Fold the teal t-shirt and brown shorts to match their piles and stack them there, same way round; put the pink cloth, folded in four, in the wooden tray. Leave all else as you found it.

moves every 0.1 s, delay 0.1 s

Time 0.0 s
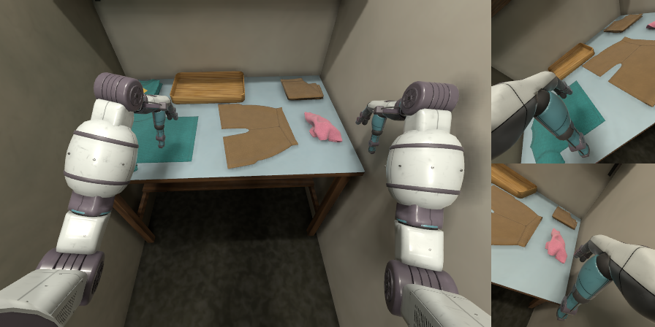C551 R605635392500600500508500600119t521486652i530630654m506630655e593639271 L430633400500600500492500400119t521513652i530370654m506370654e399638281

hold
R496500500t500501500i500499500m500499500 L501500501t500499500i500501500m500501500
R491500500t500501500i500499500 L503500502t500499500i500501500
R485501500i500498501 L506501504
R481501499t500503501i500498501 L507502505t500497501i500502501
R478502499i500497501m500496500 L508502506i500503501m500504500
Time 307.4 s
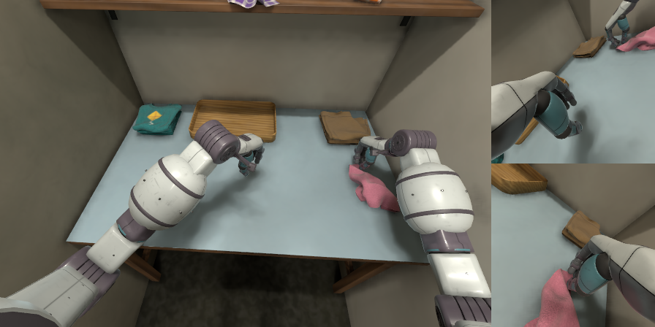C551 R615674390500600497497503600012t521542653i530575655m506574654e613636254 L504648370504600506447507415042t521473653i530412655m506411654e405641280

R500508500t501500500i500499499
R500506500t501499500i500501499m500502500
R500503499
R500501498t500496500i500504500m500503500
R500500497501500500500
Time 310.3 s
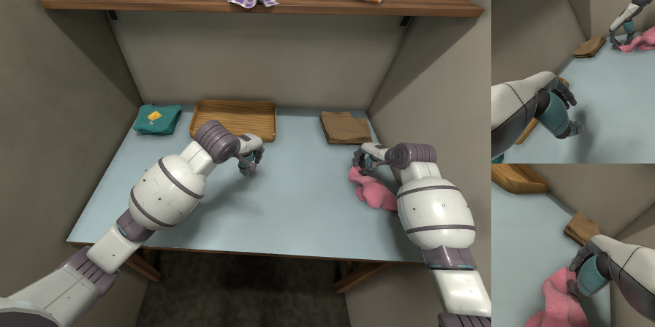C551 R615677387500600505496495600022t522539652i530581654m506581654e612639247 L504648371504600506447507416042t521473653i530412655m506411654e405641280

R500502502t500499501m500499500
R500502502t500506499i500496499m500497499
R500502502t501514496i500491497m500495498
R500502503t502519494i500488496m500493498
R500502504
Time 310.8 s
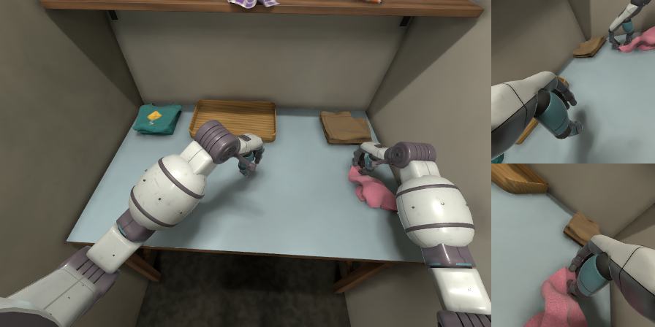C551 R615677388500600505496495600016t522542651i529578654m506578653e612639247 L504648371504600506447507416042t521473653i530412655m506411654e405641280

Rt501509498
R500500502i500495499m500498500
R500500502m500498500
R500500503t501507498i500493499m500497500
R500501503t501508497i500493498m500497499
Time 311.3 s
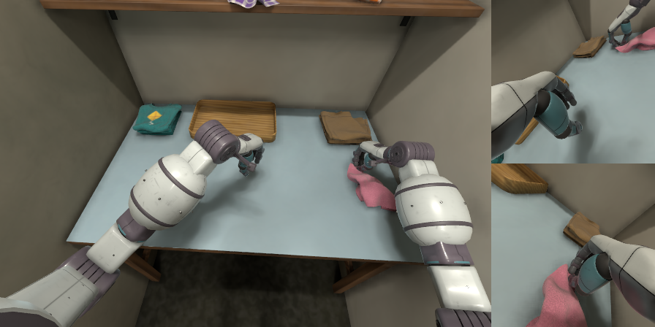C551 R615677389500600505496495600001t523552649i530573652m506573652e612639249 L504648371504600506447507416042t521473653i530412655m506411654e405641280

R500501503t501509497i500492498m500497499
R500501502m500497499
R500501502
R500501502t501510497i499492498
Rm501497500
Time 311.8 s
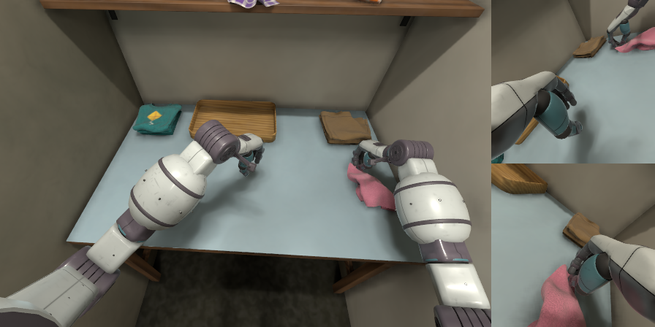C551 R615677391500600505496495600000t523551650i530571653m506570652e612638250 L504648371504600506447507416042t521473653i530412655m506411654e405641280

hold
Rt501512496i500491497m500496499
Rm500496499
Ri500490497
hold
Rt501513495m500496498
Ri500490496
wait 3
R500500500
R500497500
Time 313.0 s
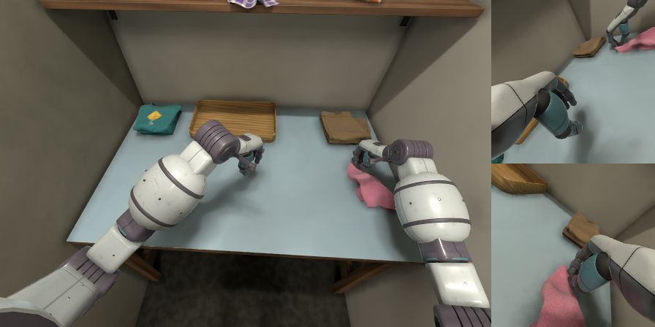C551 R615677391500600505496495600000t522551651i530570653m506569653e612638250 L504648371504600506447507415042t521473653i530412655m506411654e405641280

R500495500
R500492500
R499491500
R499490500t501510496
R499490500
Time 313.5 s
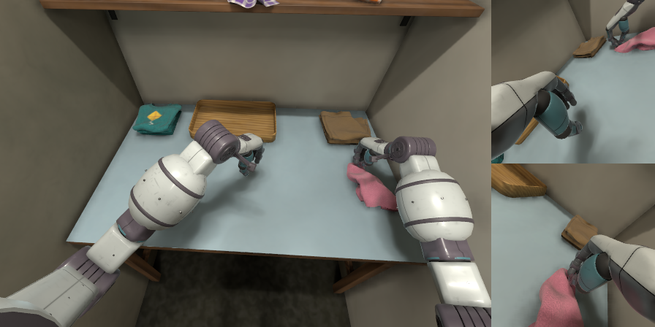C551 R615673391500600505496495600000t522554650i530567652m506569653e612638250 L504648371504600506447507416042t521473653i530412655m506411654e405641280

R499490500m501496499
R499491500
R499492501
R499493501t501511496
R499495500
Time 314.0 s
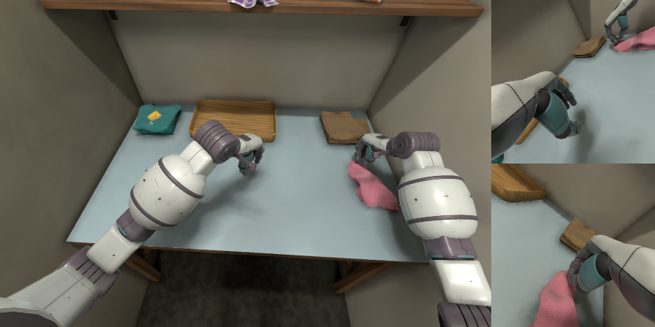C551 R614668391500600505496495600000t522554650i530567652m506568653e613637251 L504648371504600506447507416042t521473653i530412655m506411654e405641280

R500497500
R500499500m500496498
hold
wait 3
R499496499500501500500
R498491499501501500500
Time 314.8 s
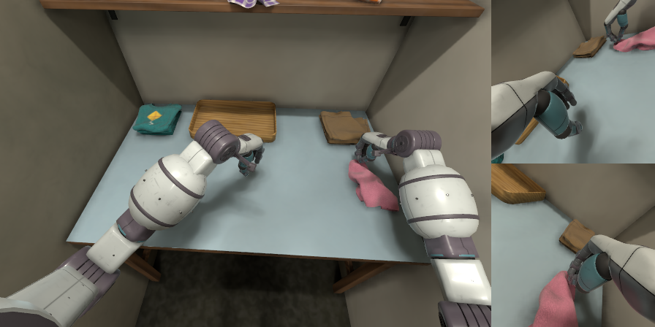C551 R614668391500600505496495600000t522554650i530567652m506568653e613637251 L504648370504600506447507416042t521473653i530412655m506411654e405641280

R497488498502502500500
R496487498502502500500
R494485498502502500500
R494483498502502500500
R494482497502502500500
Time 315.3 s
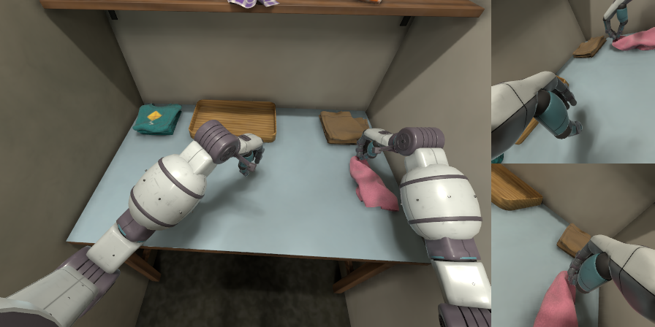C551 R612661390500600508499492600000t522554650i530567652m506569653e613637250 L504648371504600506447507416042t521473653i530412655m506411654e405641280

R494481497503502500500
R493479498503502500500
R492478498503503500500
R491477498503503500500e493504501
R490477498503503500500
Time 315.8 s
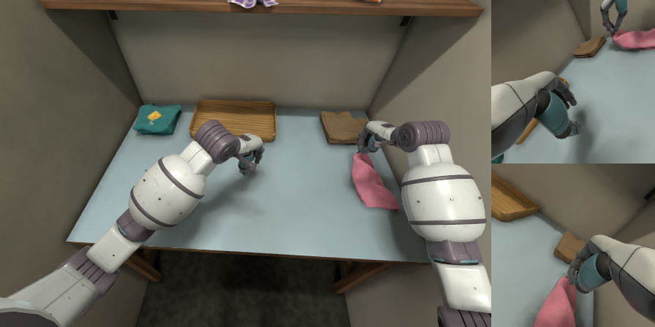C551 R609650389501599514504486599000t522554650i530567652m506569653e612638249 L504648371504600506447507416042t521473653i530412655m506411654e405641280

R489476498504502500500
R488475498505502500500
R488475498506502500500
R487473499506501499500
R486473499506501499500
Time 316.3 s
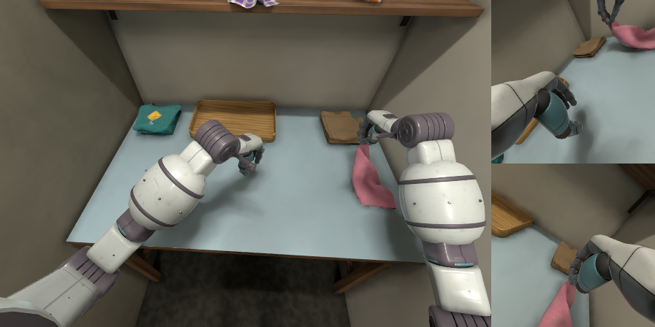C551 R602636388502597523508477597000t522554650i530567652m506569653e609640250 L504648370504600506447507416042t521473653i530412655m506411654e405641280

R485473499506501500500
R485474498506501500500
R484473498506501499500
R483474499506501499500
R483475499506501500500
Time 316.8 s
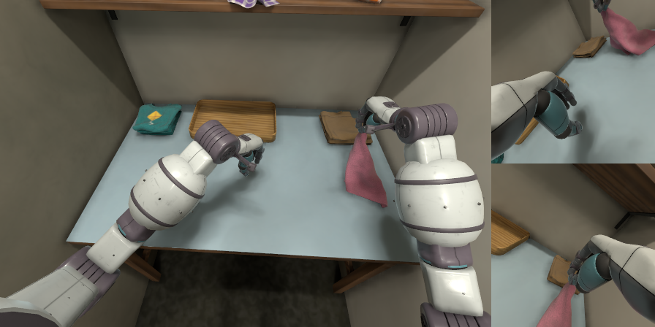C551 R594621388504594534510466593000t522554650i530567652m506569653e605642252 L504648371504600506447507416042t521473653i530412655m506411655e405641280

R482476499506501500500
R482477500506501499500
R482477501505500499500
R482478501504499500500
R481479500504499500500
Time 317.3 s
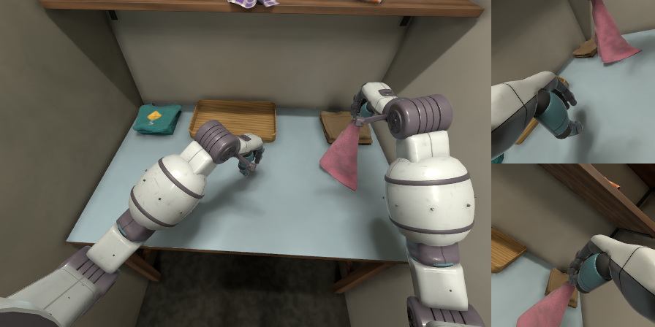C551 R585608389505590543510456589000t522554650i530567652m506569653e600643256 L504648370504600506447507415042t521473653i530412655m506411654e405641280

R481481500504499500500
R481481500504499500500
R481481501503499500500
R481483501503499500500
R481484501504499499500
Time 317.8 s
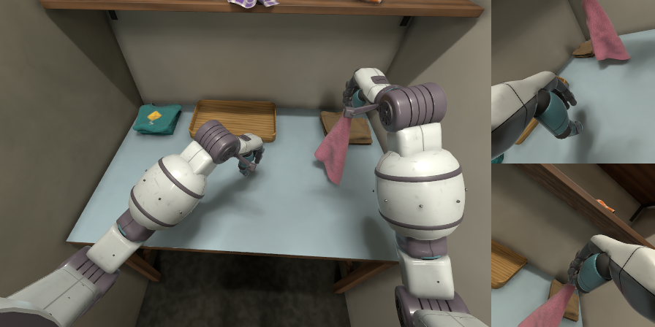C551 R575597389504587549509451586000t522554650i530567652m506569653e596642262 L504648371504600506447507415042t521473653i530412655m506411654e405641280

R483486500503499499500
R483486500503499500500
R484487500503499500500
R485489501503499500500
R486490501502499500500
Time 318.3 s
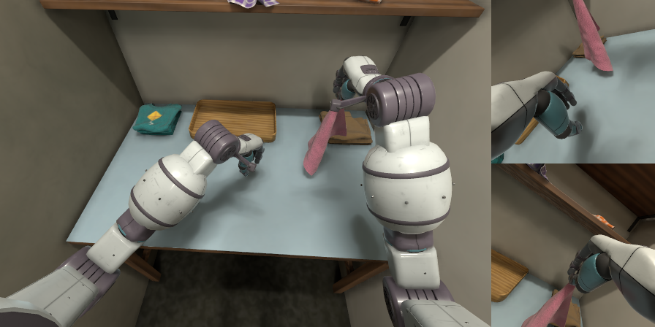C551 R565590390504584554507445583000t522554650i530568652m506569653e591642267 L504648370504600506447507415042t521473653i530412655m506411654e405641280

R488492500502499500500
R489493500
R491494500501500500500
R495496500501500500500
hold
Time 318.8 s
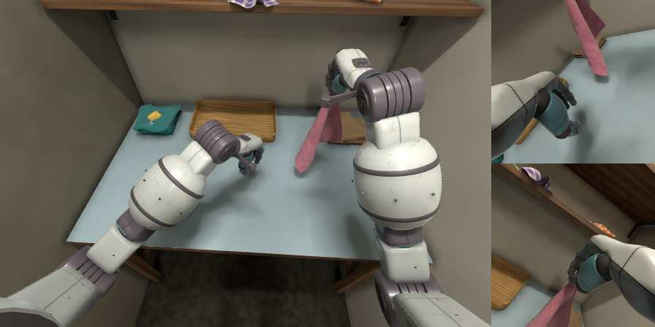C551 R560586390504582557506443582000t522555650i530568652m506569653e588642269 L504648371504600506447507415042t521473653i530412655m506411654e405641280

R500500500
hold
hold
hold
hold
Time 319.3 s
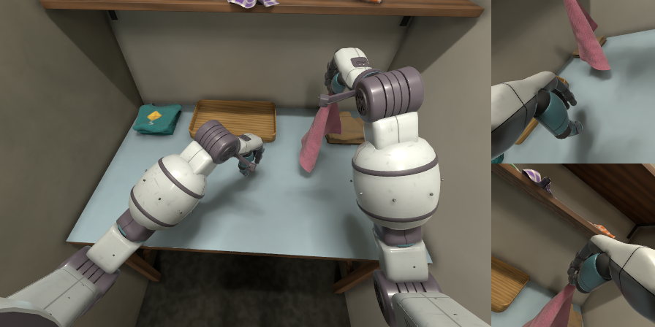C551 R559586390504582557506443582000t522555650i530568652m506569653e588642269 L504648370504600506447507416042t521473653i530412655m506411654e405641280

hold
hold
hold
hold
hold
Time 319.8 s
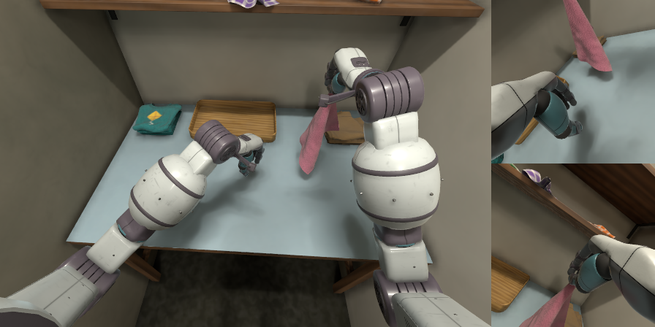C551 R559586390504582557506443582000t522555650i530568652m506569653e588642269 L504648370504600506447507416042t521473653i530412655m506411654e405641280

hold
hold
hold
hold
hold
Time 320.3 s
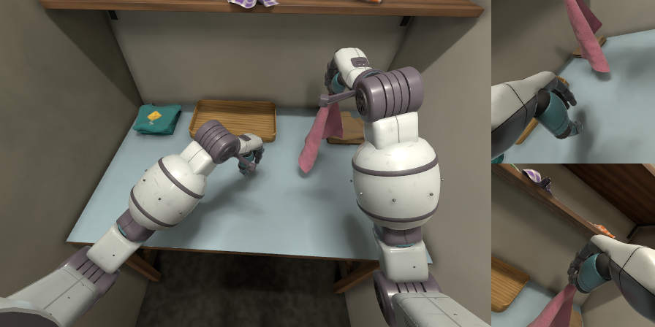C551 R560586390504582557506443582000t522555650i530568652m506569653e588642269 L504648370504600506447507416042t521473653i530412655m506411654e405641280

hold
hold
hold
hold
hold
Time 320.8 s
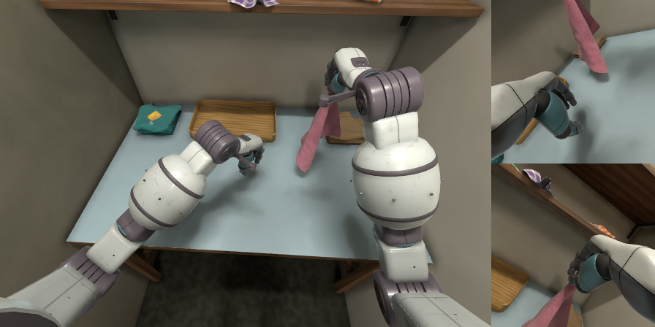C551 R560586390504582557506443582000t522555650i530568652m506569653e588642269 L504648370504600506447507416042t521473653i530412655m506411654e405641280

hold
hold
hold
hold
hold
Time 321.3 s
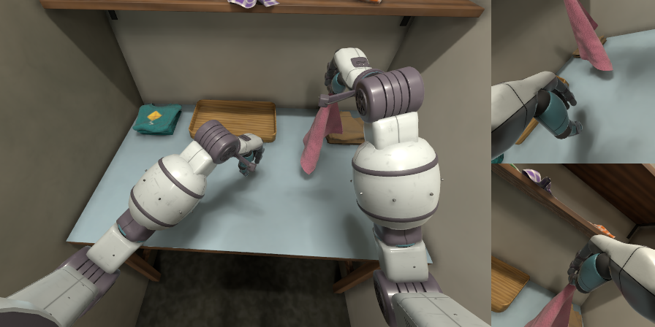C551 R560586390504582557506443582000t522555650i530568652m506569653e588642269 L504648370504600506447507416042t521473653i530412655m506411654e405641280

hold
hold
hold
hold
hold
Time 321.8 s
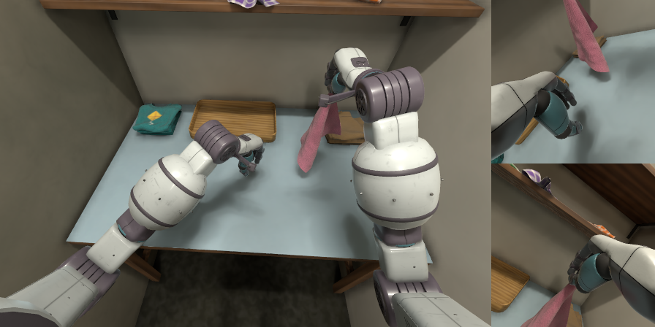C551 R560586390504582557506443582000t522555650i530568652m506569653e588642269 L504648370504600506447507416042t521473653i530412655m506411654e405641280

hold
hold
hold
hold
hold
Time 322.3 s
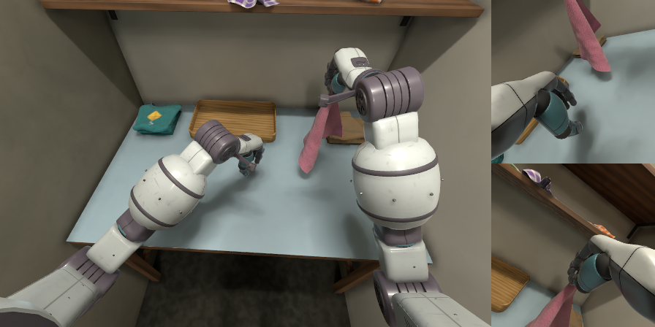C551 R559586390504582557506443582000t522555650i530568652m506569653e588642269 L504648370504600506447507416042t521473653i530412655m506411654e405641280

hold
hold
hold
hold
hold
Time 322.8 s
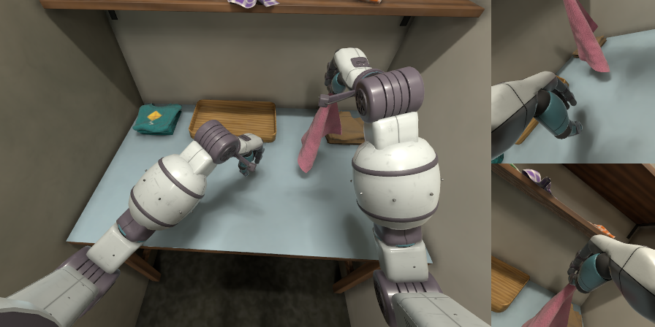C551 R560586390504582557506443582000t522555650i530568652m506569653e588642269 L504648370504600506447507416042t521473653i530412655m506411654e405641280

hold
hold
hold
hold
hold
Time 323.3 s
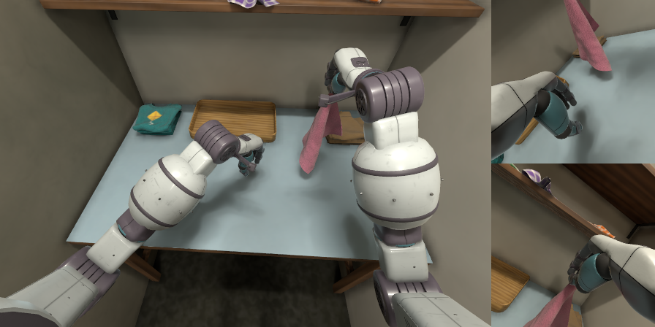C551 R560586390504582557506443582000t522555650i530568652m506569653e588642269 L504648370504600506447507416042t521473653i530412655m506411654e405641280

hold
hold
hold
hold
hold
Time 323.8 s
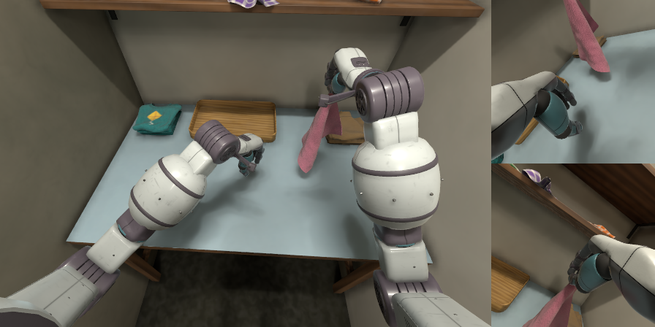C551 R560586390504582557506443582000t522555650i530568652m506569653e588642269 L504648370504600506447507416042t521473653i530412655m506411654e405641280

hold
hold
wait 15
B496500500
B485501501
B470503502
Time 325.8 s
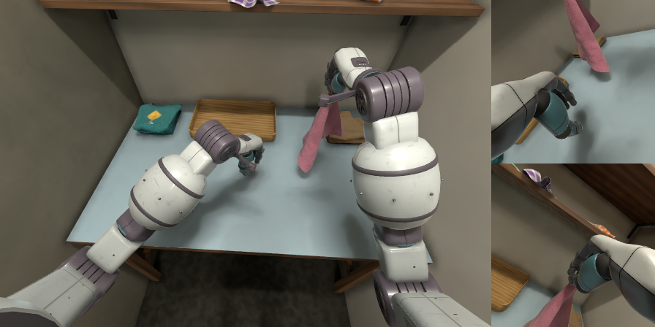C551 R559587390504582557506443582000t522555650i530568652m506569653e588642268 L504649370504600506447507415042t521473653i530412655m506411654e405641278

B456504503
B447504504
B442505504
B443505504
B450504503
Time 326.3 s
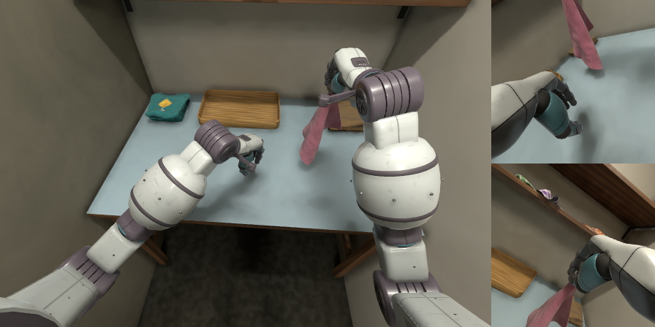C551 R560586390504582557506443582000t522555650i530568652m506569653e589642270 L504648371504600506447507416042t521473653i530412655m506411654e405641281

B461503503
B475502502
hold
hold
hold
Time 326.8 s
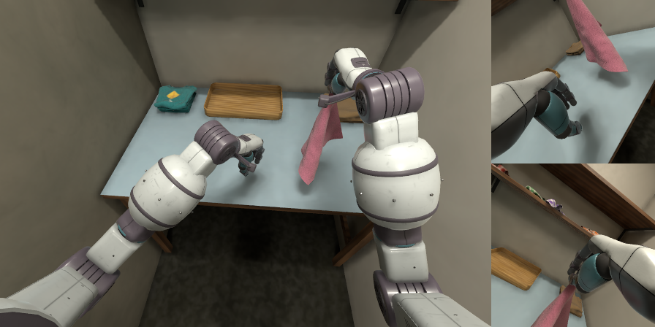C551 R560585391504582558506442581000t522555650i530568652m506569653e589642271 L504648371504600507447508416042t521473653i530412655m506411654e405641281

hold
hold
hold
hold
hold
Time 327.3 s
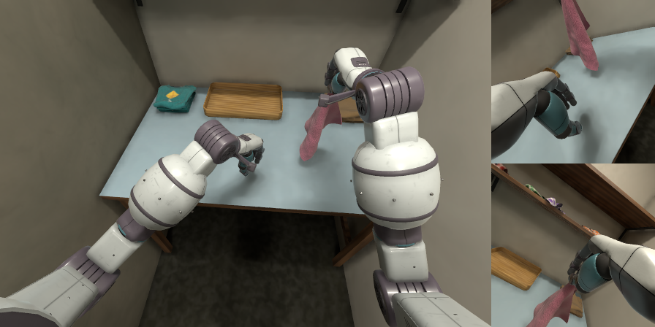C551 R560586390504582557506443582000t522555650i530568652m506569653e589642270 L504648371504600506447507416042t521473653i530412655m506411654e405641280

hold
hold
hold
hold
hold
